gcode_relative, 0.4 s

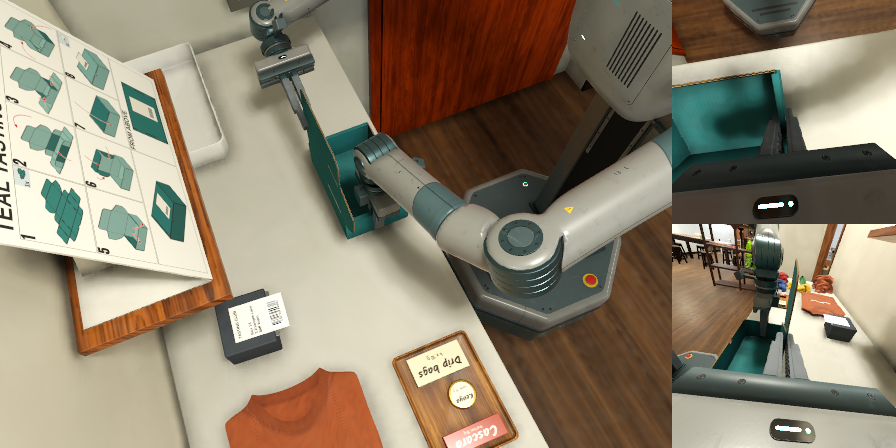R 661 -220 992, -2 94 -34, 100 2 1, 6. L 587 -10 835, 0 1 -100, 0 100 1, 9. Base. Camera 805 488 1887, -11 -45 -89, -93 36 -7

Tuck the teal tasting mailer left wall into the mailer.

T1 G91 G1 X0.0 Y0.0 Z0.0 A0.0 B0.0 C0.0 S0.0
T2 G91 G1 X0.1 Y0.8 Z-16.4 A0.0 B0.0 C0.0 S0.0
